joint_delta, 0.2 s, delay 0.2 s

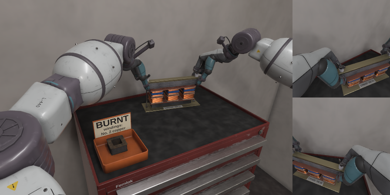R joints 126 35 -71 69 -101 64 -137, 1001 -147 115, 3 42 -91, 100 -2 3, 10, tips 23 38 153, 24 80 154, 8 56 79. L joints 137 32 -91 67 92 -54 44, 1006 94 116, 2 -42 -91, -100 2 -3, 10, tips 23 -38 153, 24 -80 155, 9 -56 79. Torso joints 299. Camera 235 292 455, 86 -23 -45, -25 -97 0

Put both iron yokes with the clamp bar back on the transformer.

R500500500500500500500503t499498500i500502500m500499501 L499500501499502499497503t500503500i501498500m500500501
